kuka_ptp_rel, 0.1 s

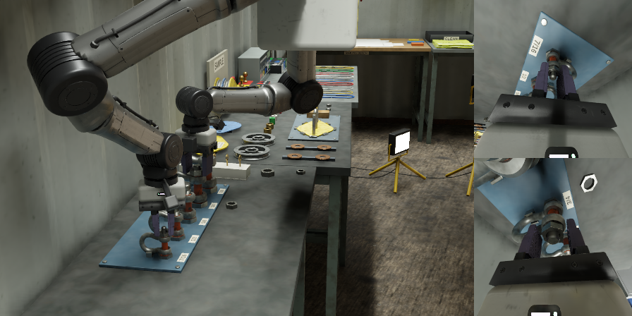R joints -2 29 -37 118 21 -97 147, 294 -177 109, 0 0 -100, -98 21 0, 45. L joints 65 25 -129 109 45 -57 -145, 295 116 75, 0 0 -100, 95 30 0, 19. Torso joints 761. Base. Camera -77 1221 597, 18 -94 -31, -98 -18 -2

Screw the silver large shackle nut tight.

L: GRIP(29.2)
